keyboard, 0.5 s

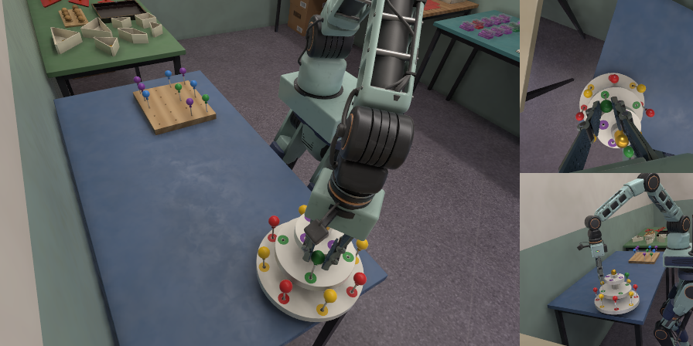R 144 504 306, -3 100 3, -91 -4 42, 24. Base. Camera 701, 5 70 71, 100 -7 0

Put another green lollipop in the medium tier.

> f17 w1 x3
